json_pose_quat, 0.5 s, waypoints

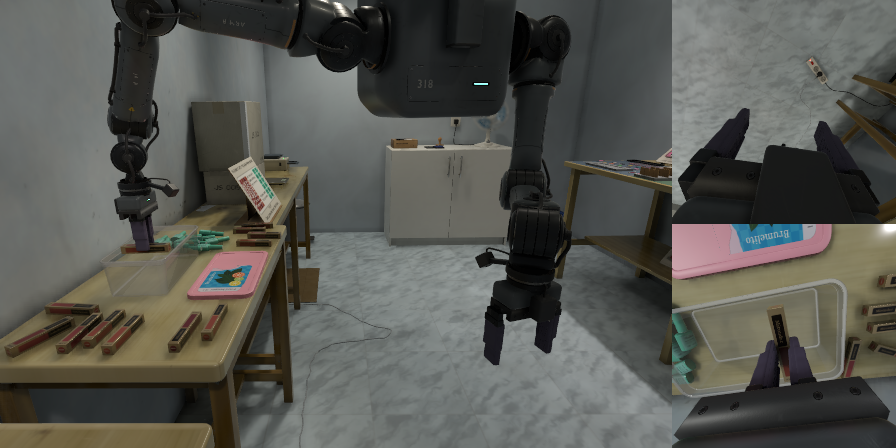R -117 -687 105, 0 0 -100, 97 -23 0, 18. L 391 -38 14, 0 0 -100, 0 -100 0, 94. Base. Camera 836 -485 408, -92 27 -29, 28 96 -1
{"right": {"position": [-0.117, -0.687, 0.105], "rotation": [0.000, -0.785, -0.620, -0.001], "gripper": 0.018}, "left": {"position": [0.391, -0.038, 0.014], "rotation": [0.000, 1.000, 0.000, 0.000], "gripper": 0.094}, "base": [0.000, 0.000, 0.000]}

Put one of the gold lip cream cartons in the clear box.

{"right": {"position": [-0.118, -0.686, 0.032], "rotation": [-0.001, -0.785, -0.620, 0.000], "gripper": 0.012}, "left": {"position": [0.390, -0.038, 0.014]}}
